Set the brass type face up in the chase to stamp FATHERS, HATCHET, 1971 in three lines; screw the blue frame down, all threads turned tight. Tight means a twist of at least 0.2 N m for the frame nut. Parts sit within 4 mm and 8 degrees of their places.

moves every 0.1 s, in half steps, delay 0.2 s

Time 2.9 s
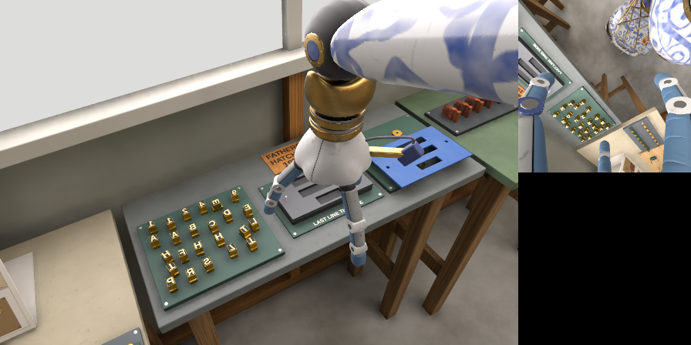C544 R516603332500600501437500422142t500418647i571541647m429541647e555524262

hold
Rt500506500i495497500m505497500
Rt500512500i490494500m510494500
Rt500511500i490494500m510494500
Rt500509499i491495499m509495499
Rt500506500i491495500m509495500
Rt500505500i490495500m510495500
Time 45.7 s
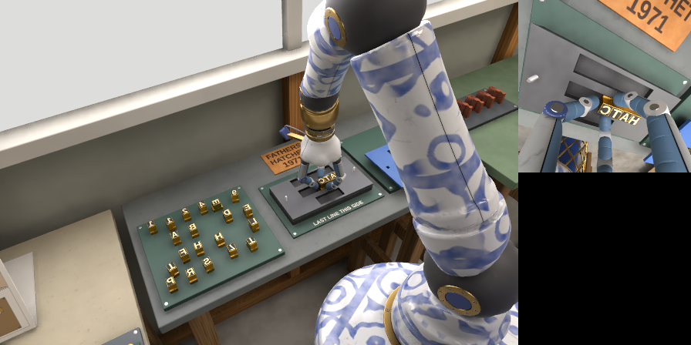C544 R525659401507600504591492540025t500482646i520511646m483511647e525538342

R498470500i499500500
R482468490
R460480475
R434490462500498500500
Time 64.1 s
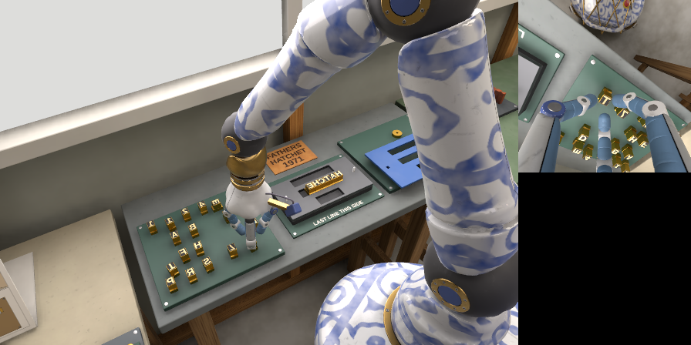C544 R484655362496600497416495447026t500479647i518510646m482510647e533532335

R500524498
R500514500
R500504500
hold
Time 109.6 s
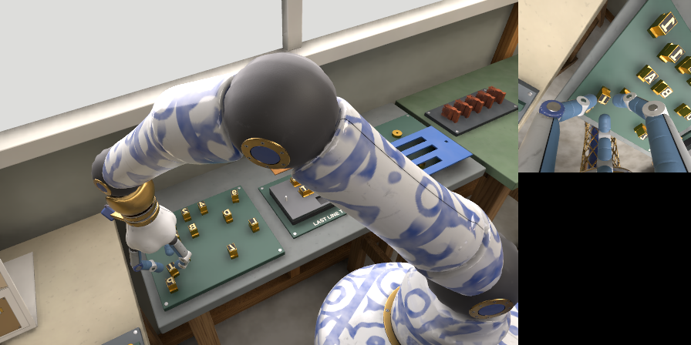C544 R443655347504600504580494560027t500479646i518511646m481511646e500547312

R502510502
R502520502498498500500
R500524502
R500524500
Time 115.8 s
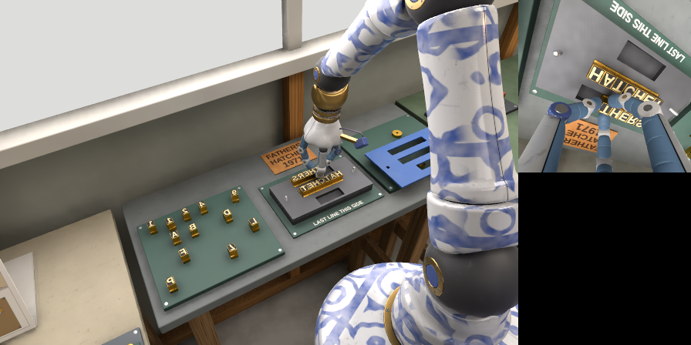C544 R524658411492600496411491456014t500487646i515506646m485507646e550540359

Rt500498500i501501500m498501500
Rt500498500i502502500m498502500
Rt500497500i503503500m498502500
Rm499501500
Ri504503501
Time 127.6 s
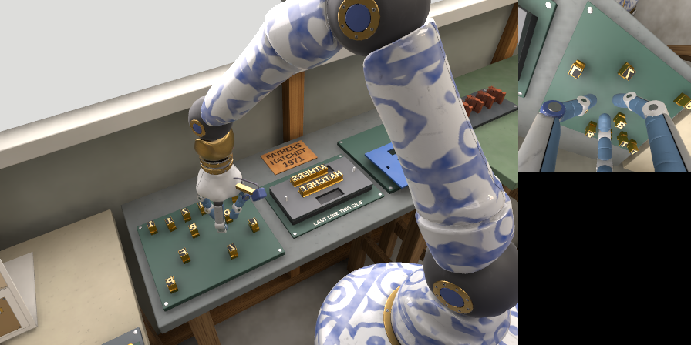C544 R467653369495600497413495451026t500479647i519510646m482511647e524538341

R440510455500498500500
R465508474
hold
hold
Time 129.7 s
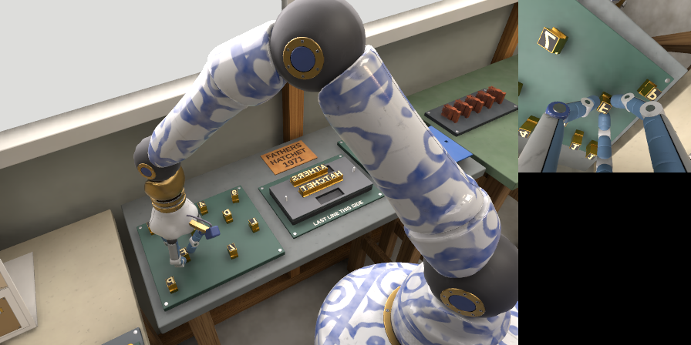C544 R448660356495600497414494450019t500484647i516509647m484509647e511545339

Rt500505496i492495495m509495495
Rt500507495i487492493m513493493
R502496500m512494494
R502474500t500506497m511495494
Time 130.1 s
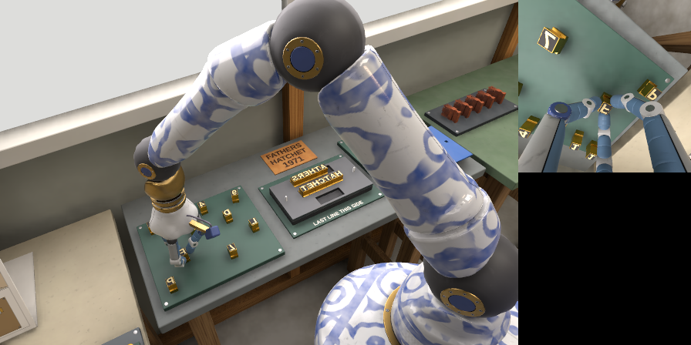C544 R448660356495600497414494450016t500487646i516509646m485508646e511545339

R504452503i488495495m511496495
R523452515502500500500
R546466532
R568478547502500500500
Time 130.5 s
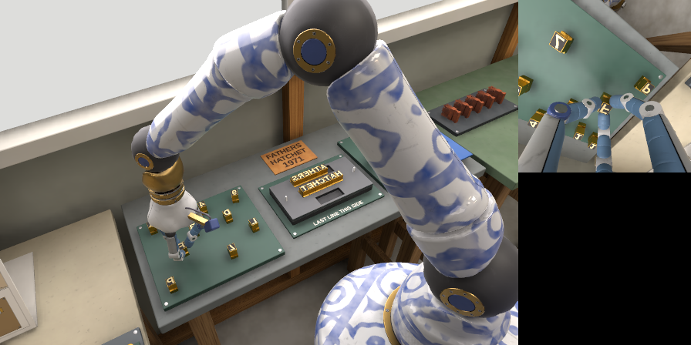C544 R449654357495600498414494450015t500487646i515508646m486507646e513543338

R580486556504502503500
R586494559
R588498559504502501500
R587500561504502501500i488495494m512497494
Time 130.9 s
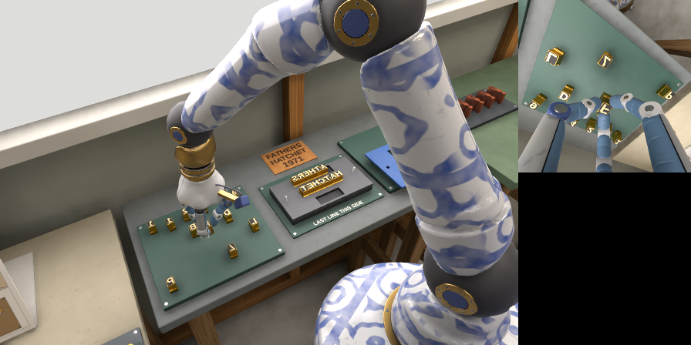C544 R464650367493600500413494450015t500487646i515508646m486507646e523537338

R588500559504502501500
R588498559504502501500
R585498561504502501500
R585500561504502501500
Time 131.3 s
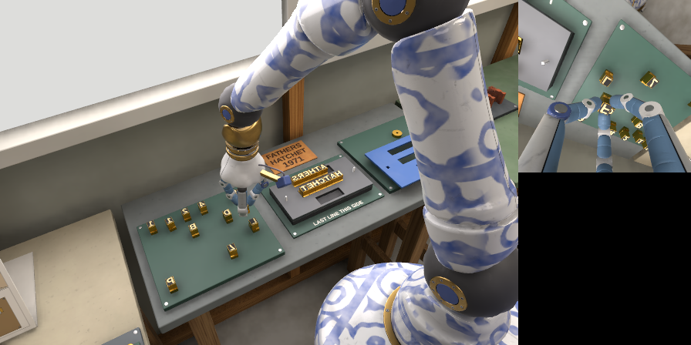C544 R482650380492600503413494451015t500487646i515508646m486507646e533533339

R586500559504502501500
R588498559504502501500
R586498559506502501500
R585500561505502503500
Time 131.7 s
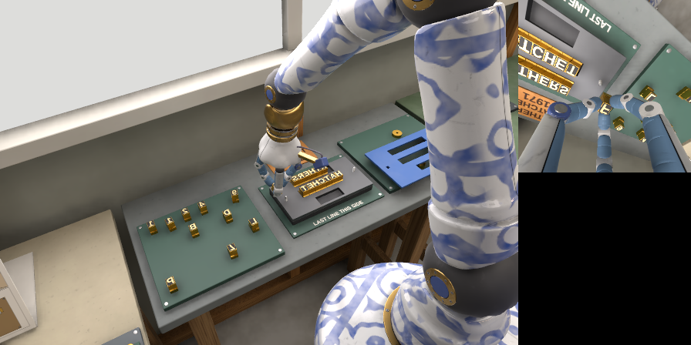C544 R498650391491599505412494452015t500487645i515508646m486507646e541532341

R585500561504502503500
R588502559504502501500
R582504556504502501500
R566504544504502501500
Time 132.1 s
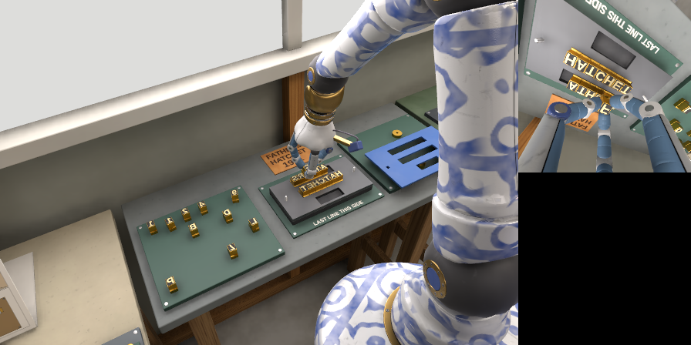C544 R517650404489599508412494453015t500487645i515508646m486507646e549532345

R546504532
R523502517
hold
Rt500505498i487495493m513497494
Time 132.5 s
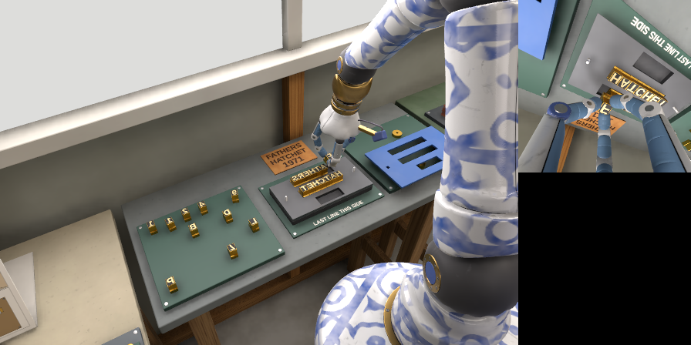C544 R532651414488599510411494454015t500487645i515508646m486507646e555534349

hold
R500500500
R500512500495502503500
R498522502493502505500
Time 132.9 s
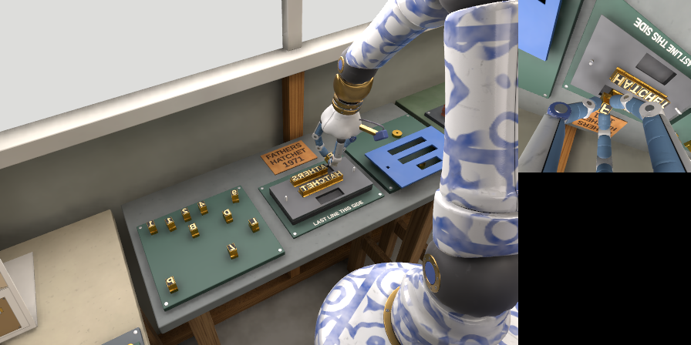C544 R532651415488599510411494454015t500487646i515508646m486507646e555534350

R498524502495500503500
R498520500
R499512496
R501506496498500500500
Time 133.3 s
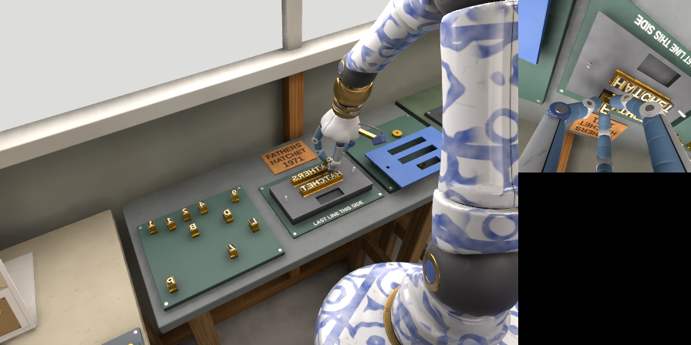C544 R532654415486599507411491455015t500487646i515508646m486508646e556536354

R500504500493500496500
R499508504487500493500
R497512505483500492500
R497512505483500492500t500504498i487496494m513498494
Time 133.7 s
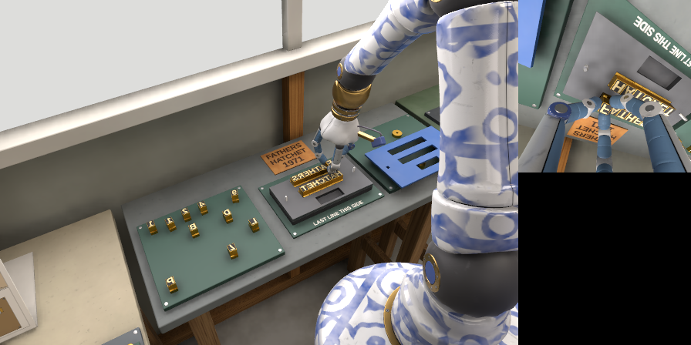C544 R532657415488599504411491455015t500487646i515508646m486507646e555537355

R497508504489500494500
hold
hold
Rt500503499i490497496m509498496
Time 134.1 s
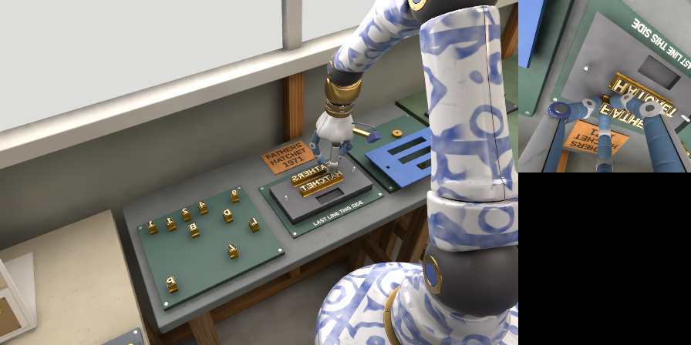C544 R531658415493600494411491456015t500487645i515508646m486508646e552541361

Rt500501500i496499499m503499499
Rt500499500i501500500m499500500
Rt500499500i501501500m499501500
Rt500498500i501501500m499501500
Rt500497500i502502500m498502500
Rt500497500
Rt500497500i502502500
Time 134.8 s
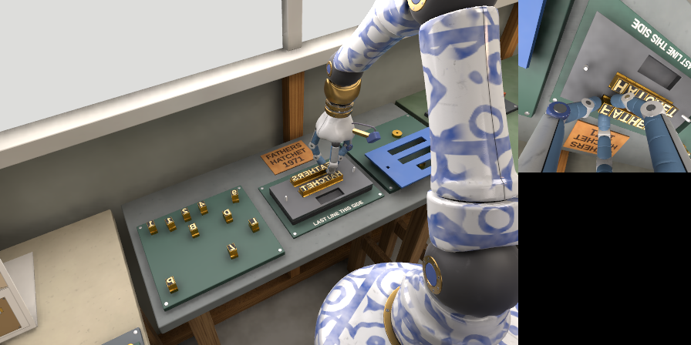C544 R531659415493600494411491456018t500486646i517509646m484508646e552541361

R500498500i502502500
R500484500t500498500i503502500
R496468499500504500500m501500500
R475470491500522500500t500498500i500500501m500501500
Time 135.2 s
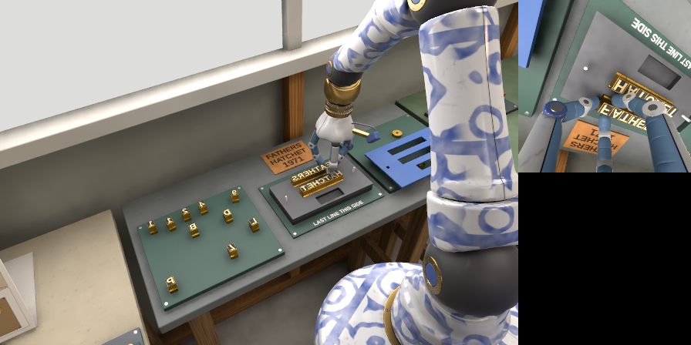C544 R531659415493600494411491456023t500483646i518510646m483510646e552541361

R449482481500544500500t500498501i498499501
R425492470498566500500m499500500
R410494463498580500500t500499501i499499500
R405498464500584500500
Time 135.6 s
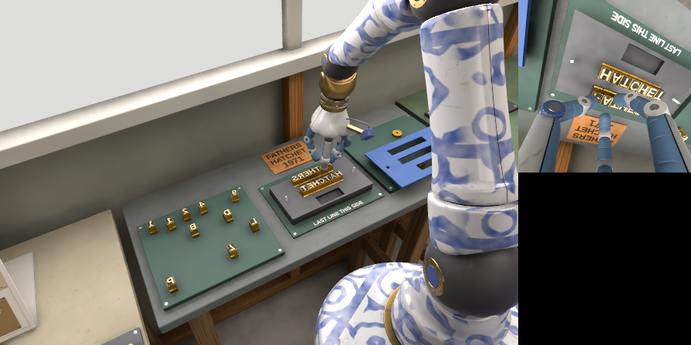C544 R526653413492600496405491471025t500481646i519511647m483510646e550539357

R403500464498584502500
R403500464498584502500
R404500462498586500500
R402498461498588500500
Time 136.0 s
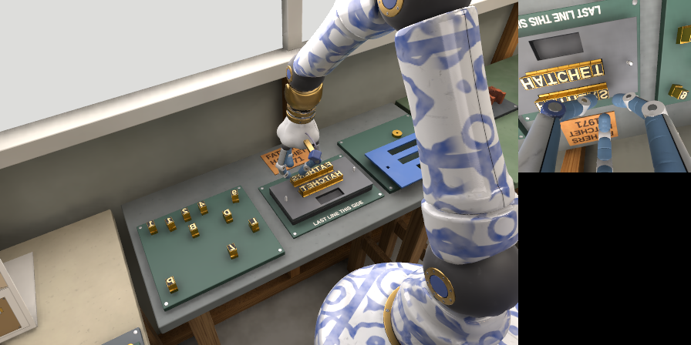C544 R506653406490599500405490529025t500479647i518510647m482510646e539537350

R401498463498586500500
R403500464498586500500e429516459
R403500464498586500500
R401500463500586500500
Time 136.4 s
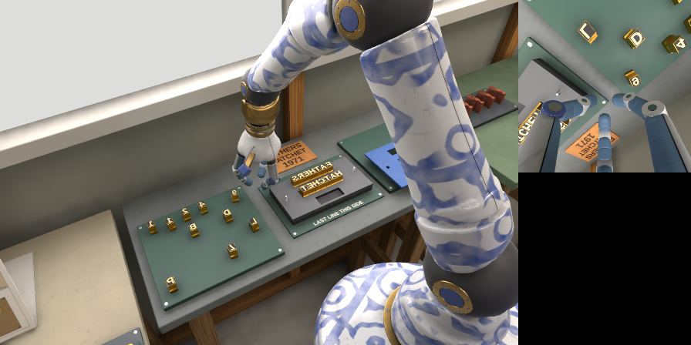C544 R485653398492600504440491580025t500479647i518510647m482510646e525538343

R403500464498584500500
R403500464498586500500
R401500463498586500500
R401500463498586500500
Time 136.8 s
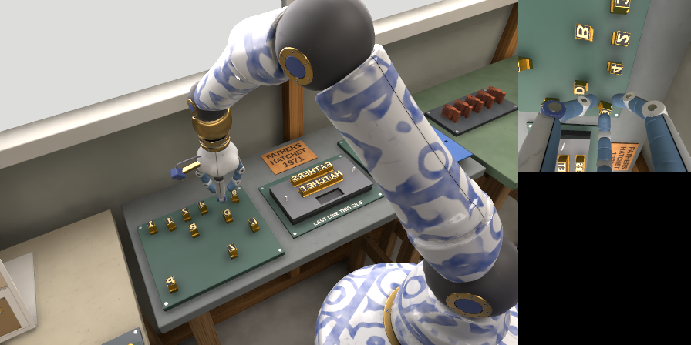C544 R465653390496600507498493600025t500479647i518510647m482510646e510544334

R401500463498586498500
R401504463498586498500
R405506466498582500500
R426508474498566500500
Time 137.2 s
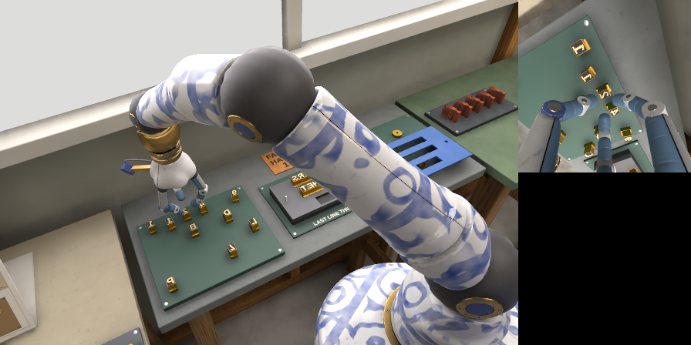C544 R447653383501600506550494586025t500479647i518510647m482510646e496555327

R449510481498548500500
R473506490500526502500
hold
R500498500
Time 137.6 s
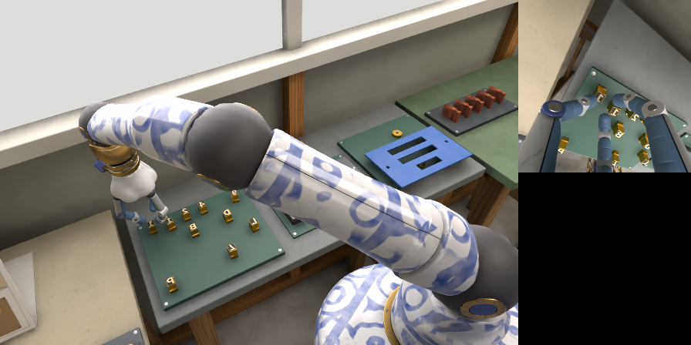C544 R428654376505600503589494546025t500479647i518510647m482510646e486568326

hold
R500502500500498500500
R502510500500496500500
R502520498500494500500
